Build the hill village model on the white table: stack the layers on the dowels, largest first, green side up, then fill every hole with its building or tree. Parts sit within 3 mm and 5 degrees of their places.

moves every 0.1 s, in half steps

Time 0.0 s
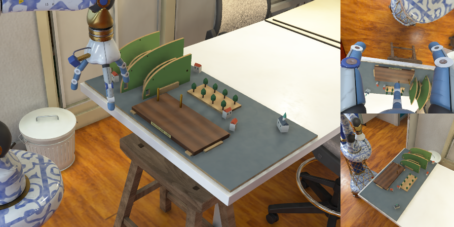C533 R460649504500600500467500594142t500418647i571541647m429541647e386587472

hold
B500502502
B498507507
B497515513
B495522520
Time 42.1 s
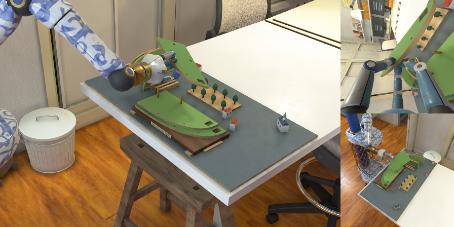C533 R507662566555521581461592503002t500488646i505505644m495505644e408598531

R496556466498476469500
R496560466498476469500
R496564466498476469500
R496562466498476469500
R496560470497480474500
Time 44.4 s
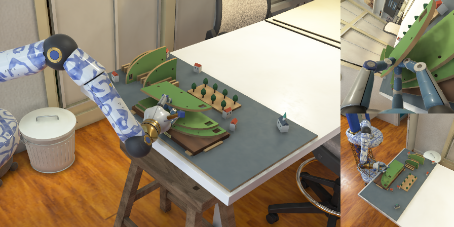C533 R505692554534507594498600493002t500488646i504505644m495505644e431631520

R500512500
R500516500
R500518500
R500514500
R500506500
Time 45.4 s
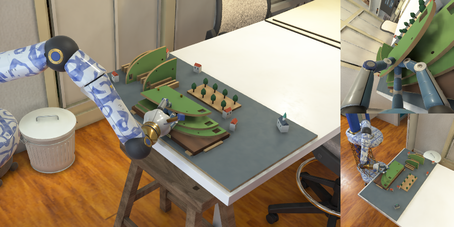C533 R505696554534513593497599487005t500486646i505506645m493506645e431632520

R501498504479500507500t500499500i501501500m499501500
R500498500473500509500t500498499i501500499m499500499
R497498497470500512500t500498499i502500499m498500499
R495500489470500512500t500492500i509504501m492503501
R496500484475500508500t500491500i512504501m490504501
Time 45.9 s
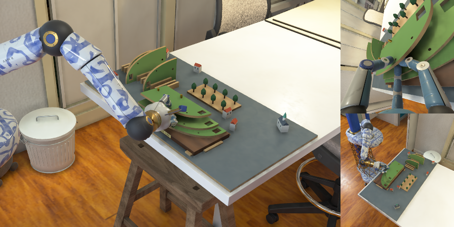C533 R505697553532537587488593465016t500480646i511509645m488508645e428624526

R496500484485500506500t500494501i513504502m491504502
R495500489t500499500i510502501m495502501
R498500490i505501501
R497500488t500502500i503500500
R494500483i501500500
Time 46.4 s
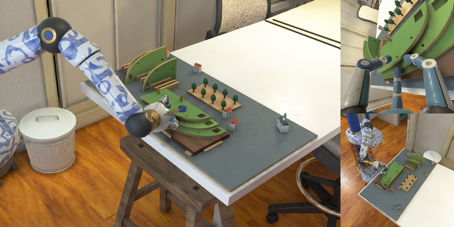C533 R504697549531542585486591461030t500478646i522512647m482511646e427622527

R490496478i500499500
R493476479i498499500
R495454489500502502500i497499500
R496442507502510510500
R495442528504518516500
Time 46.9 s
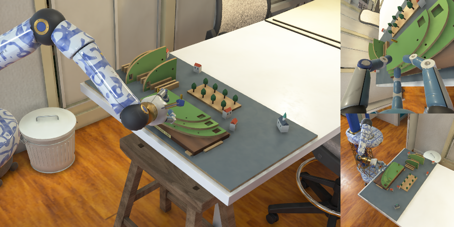C533 R502687547534542584480591463028t500478646i520511647m482511646e424616526

R499458544503524522500
R499474554504526524500
R500482558506526523500
R500484558504528524500
R498484558504528526500
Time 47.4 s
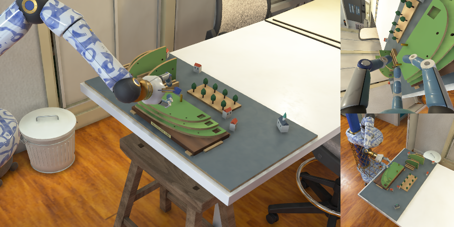C533 R502681561544547577453585475027t500478646i519511647m482511646e414605535

R496484559504528526500
R494486557504528524500
R491486556504528524500
R490486556504528524500
R490488556504528524500
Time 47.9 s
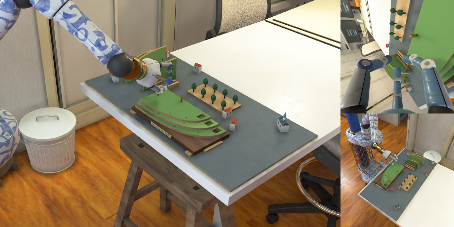C533 R501678576551554567431572495027t500478646i519511647m482511646e404598544

R487490555504528524500
R485490555504528526500
R483490554504528526500
R481492554504526524500
R477494555504526524500
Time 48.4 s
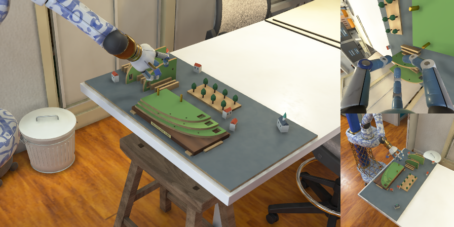C533 R497676591554562557418555517027t500478646i519511647m482511646e395593550

R475494556504528526500
R474492554504528526500
R474494552504528524500
R472496551504528524500
R468498552504528526500
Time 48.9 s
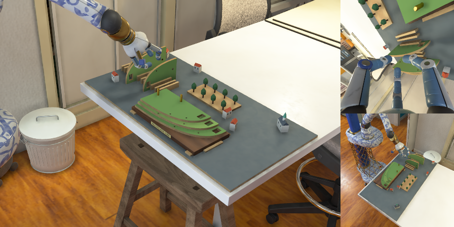C533 R490675605552572547415534541027t500478646i519511647m482511646e388593558

R468498552504528526500
R468498552504530526500
R465498550504530526500
R465498550506528523500
R469500549506528523500
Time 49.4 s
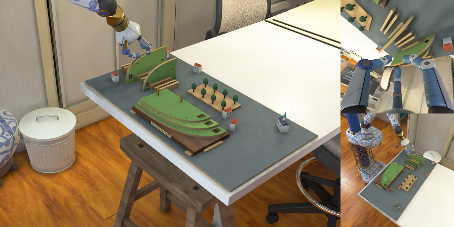C533 R481674618545581538424513563027t500478646i519511647m482511646e379597571

R471502549504526524500
R476506545503522520500
R483510537504520516500
R495518528503514512500
R501522520502508508500
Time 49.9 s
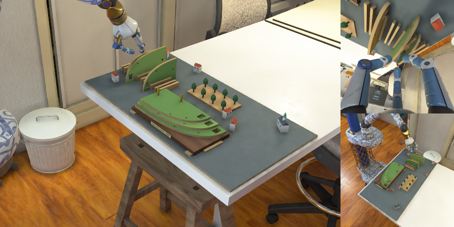C533 R477677628539586533435500576027t500478646i519511647m482511646e377605580

R503514512
hold
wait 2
R500500500
hold
hold
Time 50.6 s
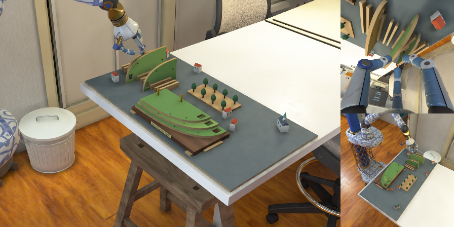C533 R477679629539586533435499576027t500478646i519511647m482511646e378606581

R505512505
R511524510
R516532513
R516532513
R513528509
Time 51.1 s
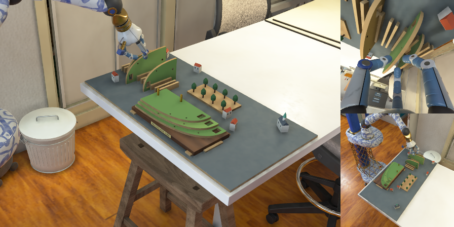C533 R480686632538586533435500576027t500478646i519511647m482511646e381611583

R510520506
R505510503
hold
R500500500
hold
Rt500502500i497499500m501499500
Rt500505500i496498500m503498500
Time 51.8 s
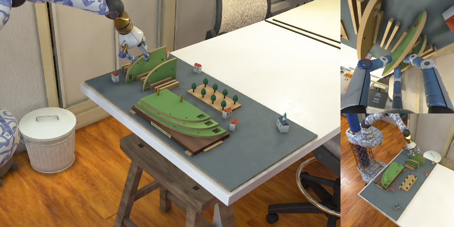C533 R481688632539586533435499576027t500478646i519511647m482511646e383613584

Ri496497500
Rt500505500i496497500m503498500
Rt500505500i495497500m503498500
Ri495498500m503498500
Rt500505500i495497500m503498500
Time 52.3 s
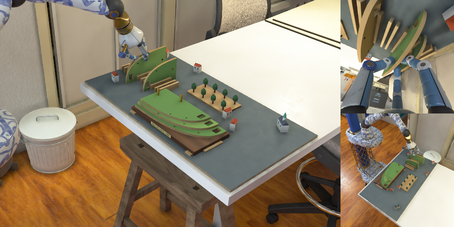C533 R481688632539586533435499576014t500486647i513508647m486508646e383613584

Rt500499500i500500499m504498500
Rm504498500
Rm504497500
Rt500502499i499498499m500499499
Rt500514494i485491492m512492492
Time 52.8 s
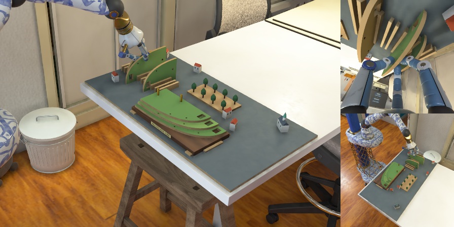C533 R481688632539586533435499576011t500485647i512507646m490507646e383613584

Rt500524487i473484481m524485481
Rt500529481i469481473m530481473
R500496500t500528481i475482477m526482476
R498482500t500528481i473482475m527482474
R500464500t500527482
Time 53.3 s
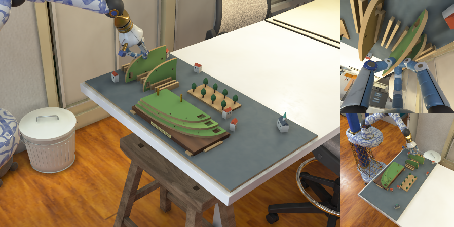C533 R481685632539586533435500576002t500488646i505506643m495506644e383612584

R501444498500498500500
R502432491499496496500i474482475
R508436475498488486500
R516448459498482476500
R522456449497478472500
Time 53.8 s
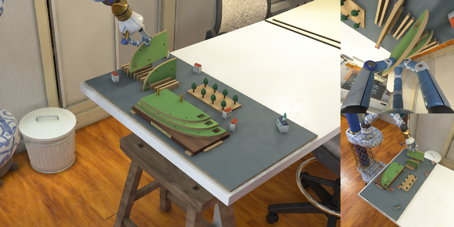C533 R483670626545581536429509569002t500488646i504506643m494506644e380605579

R522460447497476472500
R522460447496476470500
R522460449496476470500
R522460449497478472500
R522460447499478471500
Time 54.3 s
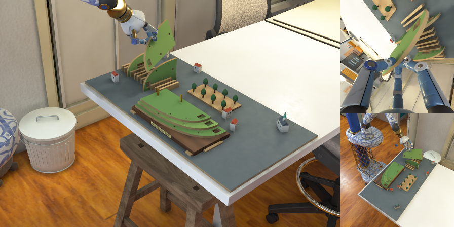C533 R490659613557569545421531552002t500488646i504506643m494506644e379593565

R520464448498476469500
R520468448496476470500
R520474449496476470500
R521480451497474472500
R520486449496474470500
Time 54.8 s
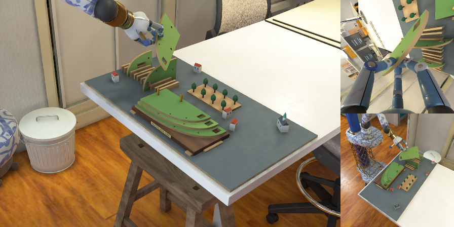C533 R495652599562554556423554533002t500488646i504506643m494506644e383586548

R518492450498476469500
R516498450498476469500
R517504452496476470500
R517510452496476470500
R515516453498476469500
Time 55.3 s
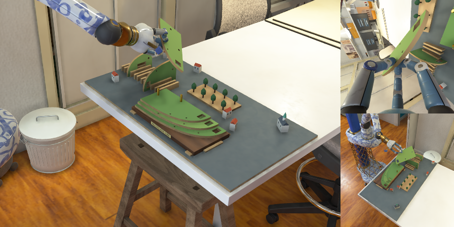C533 R499652587562539568435575515002t500488646i504506643m494506644e389587543

R515522453498476469500
R513530453496476470500
R511536454496474470500
R511540454498476469500
R511548456499476471500
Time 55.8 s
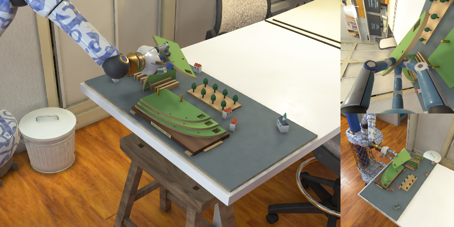C533 R502661575554526580457590500002t500488646i504506643m494506644e403595540

R510552458499476471500
R510558458498476469500
R508560457498476469500
R506560459499476471500
R507560461497478474500
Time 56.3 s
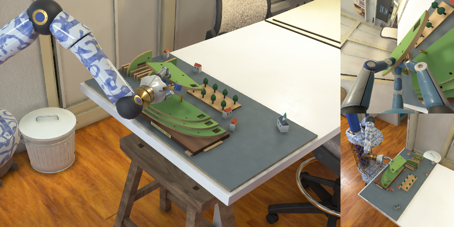C533 R503676564540516590483598491002t500488646i504506643m494506644e420612534

R506558467498482478500
R506554474499486482500
R502546485499492490500
R500536494
R500518498
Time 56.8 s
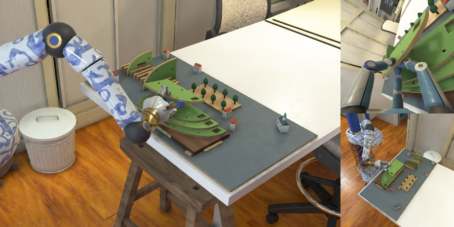C533 R504689559534513593494599488002t500488646i504506643m494506644e429626529

R500506500
hold
hold
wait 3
R500502502501498498500
R501506504501496496500
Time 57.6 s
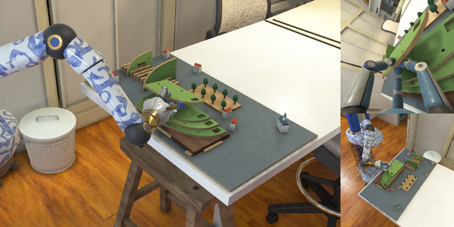C533 R504689560533512594496599489002t500488646i504506643m494506644e429627529

R500508502
R500506502500496498500
hold
R502502500
R500504498
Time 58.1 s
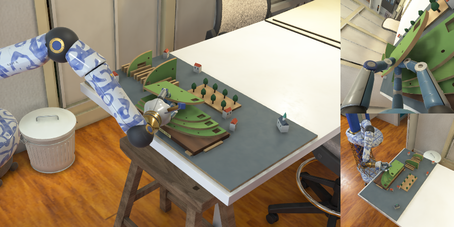C533 R504690560531512594497599488002t500488646i504506643m494506644e430629528

R500506500
R500508500
R500510500
R500514500
R500514500
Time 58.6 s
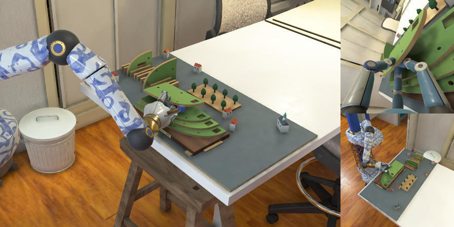C533 R504693560531512594497599489002t500488646i505506643m495506644e431631528

R500510500
hold
hold
hold
hold
R500498502494500501500t500514492i485490489m515490489
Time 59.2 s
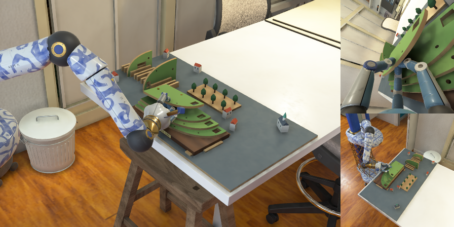C533 R504694560531512594497599489002t500488646i504506643m495506644e431632528

R500498502488500503500t500501500i499500500m501500500
R500498502483500506500t500499500i501500500m499500500
R501498504479500507500t500499500i501500500m499501500
R500500500471500509500t500498499i501500499m499500499
R499498496469500510500t500498499i502501499m498500499
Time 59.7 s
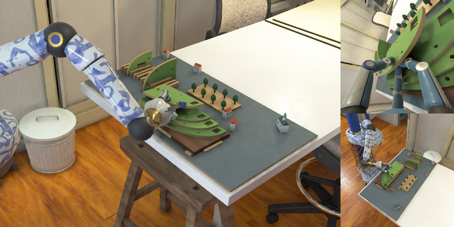C533 R504694560530529591492596472008t500485646i507507644m492508645e428626532

R497498488475500508500t500493500i509503501m492503501
R496498484484500504500t500492500i512504502m490503502
R496498484t500495501m490503502
R495500489498500500500m495501501
R496502491i503500501
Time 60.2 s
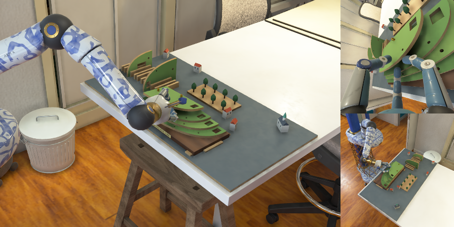C533 R503695556529541586488591461028t500477646i518512646m482511646e426623534

R497500488i501499501
R496500483
R492498477m499500500e500500498
R493476479
R495452487501502504500
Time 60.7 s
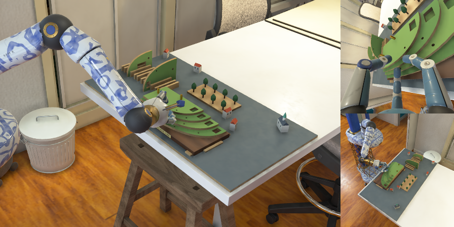C533 R502693552529541586488591461028t500478647i519511647m481511646e426622533

R497442503501510510500
R501446518502520516500
R503462534503524522500
R505478542504526524500
R505486544504528526500
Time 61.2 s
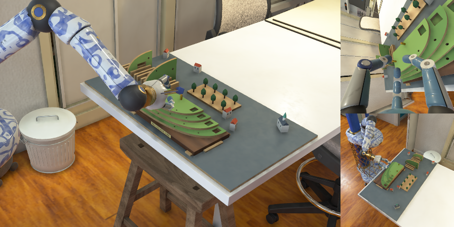C533 R502682557537544582467589467028t500478647i519511647m481511646e418611538

R506486546504528526500
R503486545504528524500
R503488545504528524500
R501488543504528524500
R499488544504528524500
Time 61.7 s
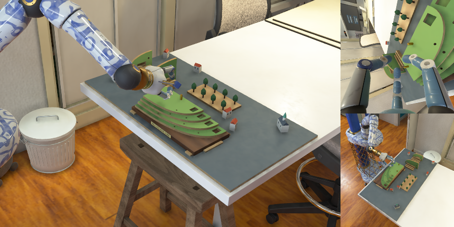C533 R504678569546549574442579483028t500478647i519511647m481511646e410604546

R497490544504530524500
R496490542504528524500
R494492543504528526500
R494494543504528526500
R492494541504528524500
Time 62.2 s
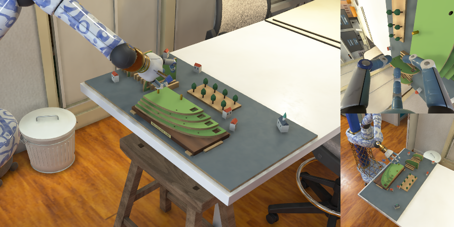C533 R503677580552557563423564505028t500478647i519511647m481511646e401599553

R489494540504528524500
R488496540504528524500
R488496540504528526500
R487498538504528526500
R485498539504528524500
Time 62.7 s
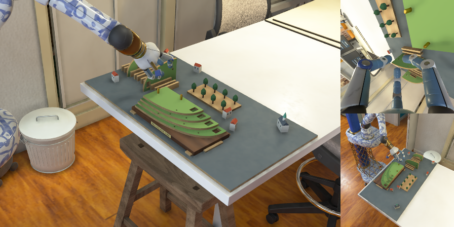C533 R500676590553567553415544529028t500478647i519511647m481511646e395597558

R483500539502528524500
R481500538504528526500
R480500536504528526500
R480502536504530526500
R479502538504530526500
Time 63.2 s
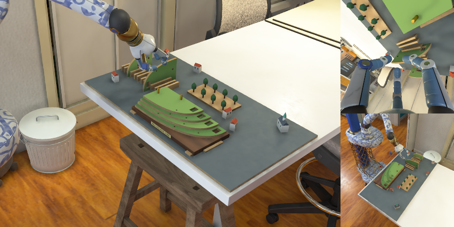C533 R495676600549576542418523552028t500478647i519511647m481511646e389599567

R481502538504528524500
R480504534504528524500
R482504534504526524500
R488508532503522522500
R493514529504520517500
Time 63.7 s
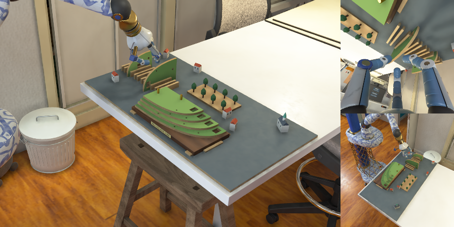C533 R490678609541584535430505571028t500478647i519511647m481511646e387605576

R500520523503514512500
R502522518501508506500
R505514511
hold
hold
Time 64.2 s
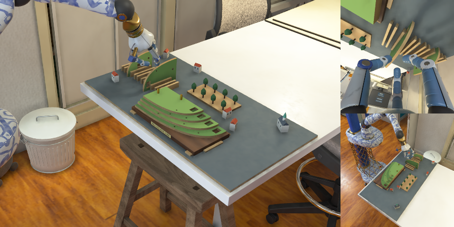C533 R491682613539586533436500576028t500478647i519511647m481511646e388610579

hold
hold
R505510505
R510522508
R515530511499500502500
R515532511
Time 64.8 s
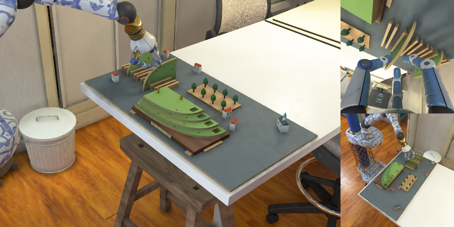C533 R493686615538587533436500576028t500478647i519511647m481511646e391613580

R511526510
R508520508
hold
hold
hold
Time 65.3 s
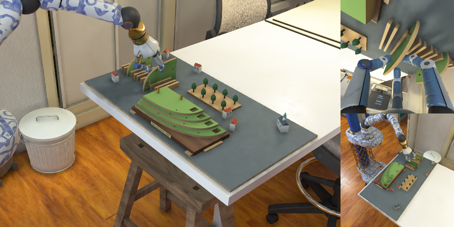C533 R495690617538587533436499576028t500478647i519511647m481511646e393617581

Rt500503500i497499500m502499500
R500500500t500505500i495497500m504498500
Rt500505500
Rt500505500i495497500m504498500
Rt500505500i495497500m504498500
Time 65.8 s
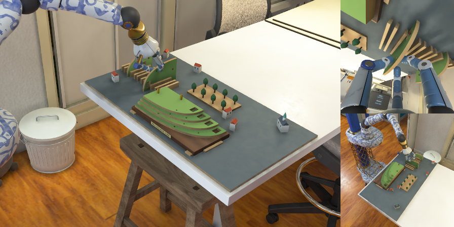C533 R495690617538587533435500576018t500483647i515508647m484509646e393617581

Rt500505500i495497500m504498500
Rt500505500i495497500m504498500
Rt500500499i495497499m504498500
Rt500499499i499499499m504497500
Rm505497500
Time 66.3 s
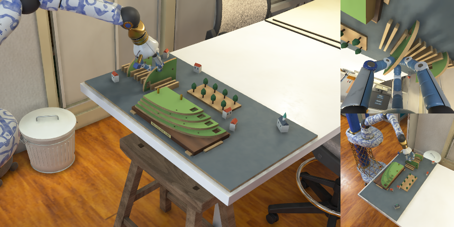C533 R495690617538587533435500576010t500485647i510506647m489507647e393616581

Rm505497499
Ri499499499m501499499
Rt500512494i486491491m512492491
Rt500523487i474484480m524485480
R500496500t500529481i468481471m530481471
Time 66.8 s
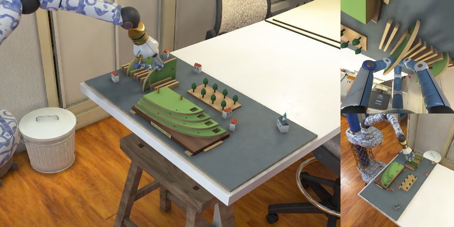C533 R495690617538587533435500576003t500486646i506505644m494505645e393617581

R500482500m530481472
R500466500
R500446498501498498500t500526483
R500436494501494496500
R505446480498488486500
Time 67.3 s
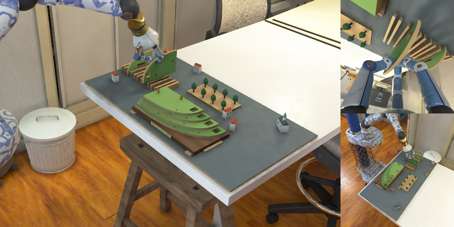C533 R495680616539586534434500575002t500487645i505505644m495504644e392613579

R509468469497480478500
R508480465497476474500
R509482463497476472500
R509482463497476472500
R507482463497476472500
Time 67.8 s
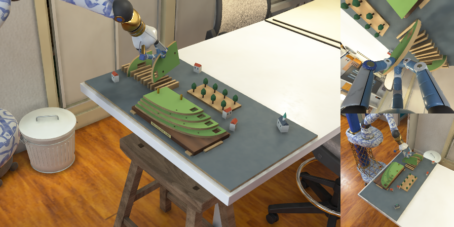C533 R497673607550577540422519560002t500487645i505505644m495504644e388602571

R507484461497476472500e498466459
R507484461497476472500
R509484463497476472500
R509486463497474472500
R509490463497474472500
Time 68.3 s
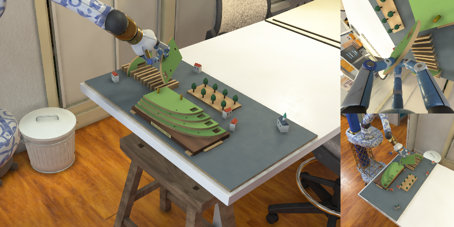C533 R499669598558564550419542541002t500487645i505505644m495504644e389595560

R507494463496474470500
R508496465496474470500
R508498465497476472500
R508500465497476472500
R508504465497474472500
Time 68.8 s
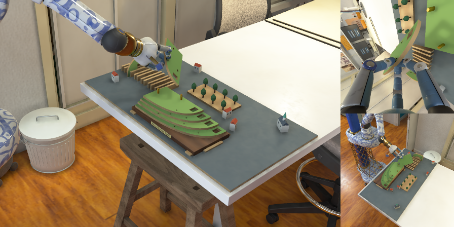C533 R501668588561550562426563521002t500487645i505505644m495504644e394594554

R506506466497474472500
R506510466499476471500
R504512466499476471500
R504514468497474472500
R504516468497474472500
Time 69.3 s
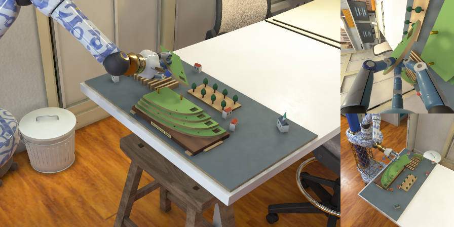C533 R502670580556537574442581503002t500487645i505505644m495504644e403599551

R504520468497476472500
R505524470499476471500
R505526470499474471500
R505528470497474472500
R503528470497476472500
